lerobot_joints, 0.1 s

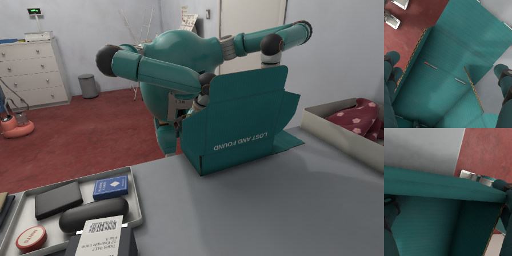R joints 122 48 -93 89 -72 91 46, 490 -119 819, -24 -19 -95, -92 -28 29, 115, tips 0 -66 146, 12 66 147, -12 66 146. L joints 119 72 -80 111 -78 87 96, 484 184 890, 0 0 -100, 85 53 0, 125, tips 0 72 145, 12 -70 147, -12 -70 147. Torso joints 362. Base. Camera 1148 -337 1238, -84 29 -46, 34 94 -4
{"right_j1.pos": 121.9, "right_j2.pos": 48.2, "right_j3.pos": -93.5, "right_j4.pos": 88.7, "right_j5.pos": -71.6, "right_j6.pos": 91.3, "right_j7.pos": 45.8, "right_grip.pos": 91, "right_thumb_x.pos": 0.0, "right_thumb_y.pos": -66.0, "right_thumb_z.pos": 145.8, "right_index_x.pos": 11.5, "right_index_y.pos": 65.6, "right_index_z.pos": 146.9, "right_middle_x.pos": -11.5, "right_middle_y.pos": 66.0, "right_middle_z.pos": 146.5, "left_j1.pos": 119.5, "left_j2.pos": 72.5, "left_j3.pos": -80.0, "left_j4.pos": 110.6, "left_j5.pos": -78.0, "left_j6.pos": 86.9, "left_j7.pos": 96.5, "left_grip.pos": 99, "left_thumb_x.pos": 0.0, "left_thumb_y.pos": 71.5, "left_thumb_z.pos": 145.5, "left_index_x.pos": 11.5, "left_index_y.pos": -70.3, "left_index_z.pos": 147.1, "left_middle_x.pos": -11.5, "left_middle_y.pos": -70.4, "left_middle_z.pos": 146.8, "t1.pos": 362.2, "forward.pos": 0.0, "left.pos": 0.0, "turn_left.pos": 0.0}

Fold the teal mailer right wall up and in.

{"right_j1.pos": 120.3, "right_j2.pos": 46.0, "right_j3.pos": -94.3, "right_j4.pos": 84.6, "right_j5.pos": -70.4, "right_j6.pos": 92.8, "right_j7.pos": 43.1, "right_grip.pos": 100, "right_thumb_x.pos": 0.0, "right_thumb_y.pos": -80.5, "right_thumb_z.pos": 141.7, "right_index_x.pos": 11.5, "right_index_y.pos": 63.1, "right_index_z.pos": 147.3, "right_middle_x.pos": -11.5, "right_middle_y.pos": 65.9, "right_middle_z.pos": 146.6, "left_j1.pos": 118.4, "left_j2.pos": 72.6, "left_j3.pos": -79.7, "left_j4.pos": 110.8, "left_j5.pos": -79.0, "left_j6.pos": 87.0, "left_j7.pos": 88.4, "left_grip.pos": 99, "left_thumb_x.pos": 0.0, "left_thumb_y.pos": 72.3, "left_thumb_z.pos": 145.5, "left_index_x.pos": 11.5, "left_index_y.pos": -70.2, "left_index_z.pos": 147.2, "left_middle_x.pos": -11.5, "left_middle_y.pos": -70.3, "left_middle_z.pos": 146.9, "t1.pos": 361.5, "forward.pos": 0.1, "left.pos": 0.0, "turn_left.pos": 0.0}
